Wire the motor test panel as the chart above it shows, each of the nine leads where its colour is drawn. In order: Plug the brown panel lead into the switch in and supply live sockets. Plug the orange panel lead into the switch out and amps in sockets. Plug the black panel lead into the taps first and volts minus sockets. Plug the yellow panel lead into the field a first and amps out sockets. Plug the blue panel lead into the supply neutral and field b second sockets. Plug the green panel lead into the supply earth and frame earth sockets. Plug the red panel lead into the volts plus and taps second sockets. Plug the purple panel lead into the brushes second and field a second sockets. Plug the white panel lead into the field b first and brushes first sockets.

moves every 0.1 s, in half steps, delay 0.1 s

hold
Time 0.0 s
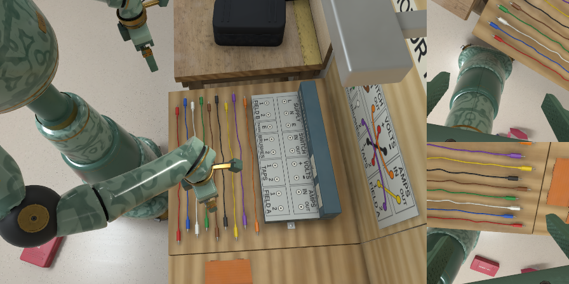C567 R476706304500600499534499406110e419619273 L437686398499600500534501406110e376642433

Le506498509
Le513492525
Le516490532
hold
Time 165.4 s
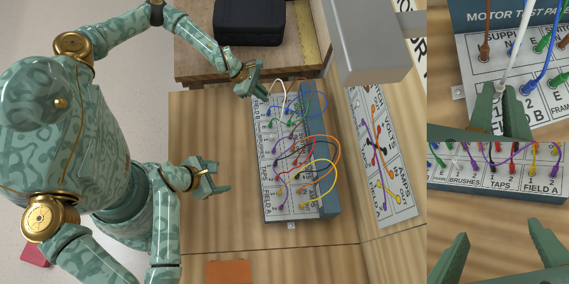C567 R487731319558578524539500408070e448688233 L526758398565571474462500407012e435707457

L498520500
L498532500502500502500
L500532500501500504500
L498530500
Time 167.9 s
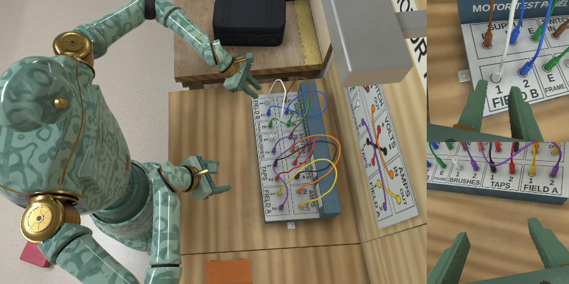C567 R487731319558578524539500408070e448688233 L514749402564573474463500407026e426700467

L410442501503498507540
L405446494503498507540
L408450490503498507532
L420460491503498507500
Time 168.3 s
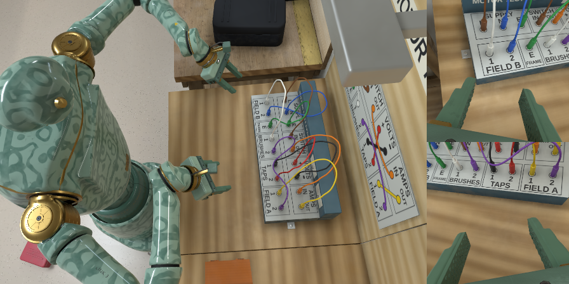C567 R487731319558578524539500408070e448688233 L495736402562575477464500407070e417694473

L438470492
L465482493501500504500
L484492497
hold
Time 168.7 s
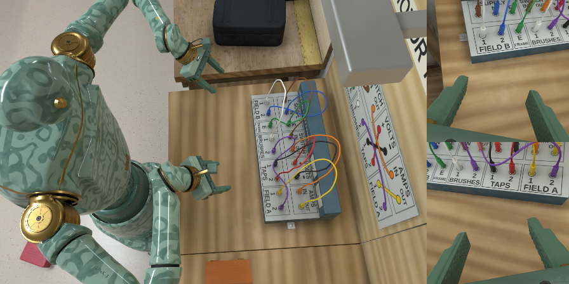C567 R487731319558577524539500408070e448688233 L484731400559578478465500406070e414691474

L498498500
hold
hold
hold
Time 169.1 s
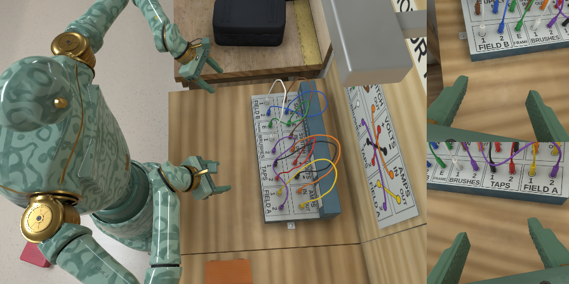C567 R487731319558577524539500408070e448688233 L483730400559578478465500406070e414691474

hold
hold
hold
hold
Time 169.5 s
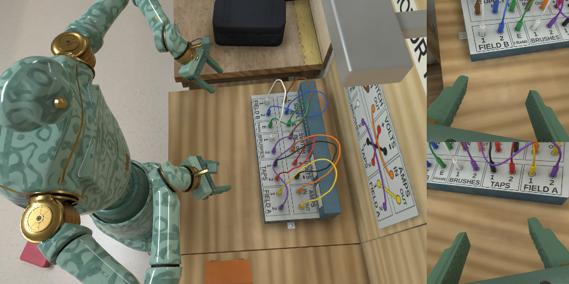C567 R487731319558577524539500408070e448688233 L483731400559578478465500406070e414691474

hold
hold
hold
hold
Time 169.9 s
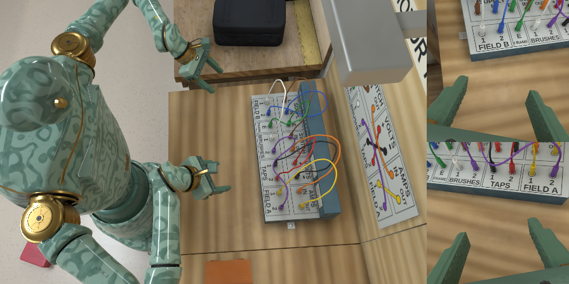C567 R487731319558578524539500408070e448688233 L483731400559578478465500406070e414691474

done
